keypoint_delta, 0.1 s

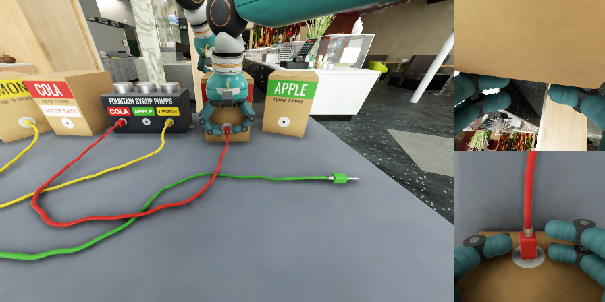R 0 177 370, -1 99 12, -100 0 -6, 29, tips 0 -23 130, 12 21 131, -12 24 130. L -14 60 584, 26 74 62, -96 17 21, 33, tips 0 26 130, 12 -24 131, -12 -24 131. Base. Head 0 32. Camera 959, 0 53 85, 100 0 0

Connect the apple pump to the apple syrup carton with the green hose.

R501493498505500499496500501t500499500i500502500m500500500 L499486499500501498492503502t500499500i500500500m500500500
